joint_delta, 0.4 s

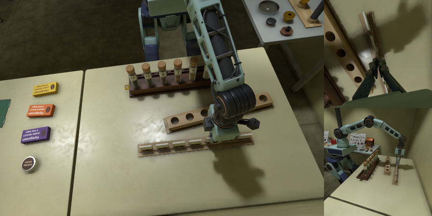R joints 1 65 16 56 -16 61 -76, 685 74 70, 0 0 -100, 100 -1 0, 4. Torso joints 343. Base. Camera 868 -79 728, -44 -3 -90, 10 99 -8

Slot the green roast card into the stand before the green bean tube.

R507374510637511494525496 B500500500
